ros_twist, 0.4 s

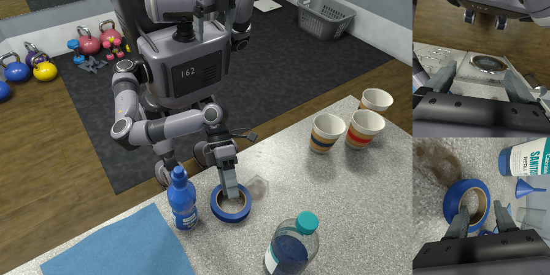R 652 -202 959, 74 -23 -63, 61 -18 77, 50. L 279 -15 1188, 0 0 -100, 0 100 0, 94. Camera 950 -457 1618, -56 34 -75, 53 85 -1

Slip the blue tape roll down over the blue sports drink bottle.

right_twist: {linear: {x: -0.177, y: 0.020, z: 0.000}, angular: {x: 0.00, y: 0.00, z: 0.00}}
right_gripper: {position: 0.050}
left_twist: {linear: {x: 0.000, y: 0.000, z: 0.000}, angular: {x: 0.00, y: 0.00, z: 0.00}}
left_gripper: {position: 0.094}
